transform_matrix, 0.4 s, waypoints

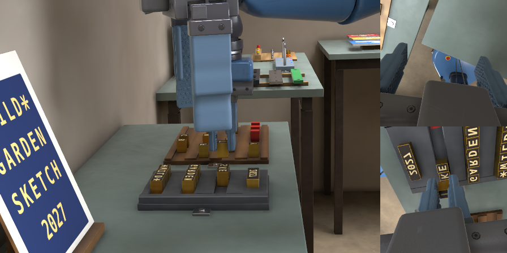R 461 -118 896, 0 0 -100, 97 -26 0, 16. L 550 265 1028, 0 0 -100, 0 -100 0, 94. Base. Camera 630 779 1125, -13 -97 -22, -99 14 -5
right matrix: 0.257 0.966 0.003 0.461 0.966 -0.257 -0.004 -0.118 -0.003 0.004 -1.000 0.896; gripper: 0.016
left matrix: 1.000 0.000 -0.001 0.550 0.000 -1.000 0.001 0.265 -0.001 -0.001 -1.000 1.028; gripper: 0.094
base: 0.000 0.000 0.000

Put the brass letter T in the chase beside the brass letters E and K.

right matrix: 0.258 0.966 0.003 0.471 0.966 -0.258 0.000 -0.085 0.001 0.003 -1.000 0.886; gripper: 0.000
left matrix: 1.000 0.000 0.000 0.550 0.000 -1.000 0.000 0.265 0.000 0.000 -1.000 1.028
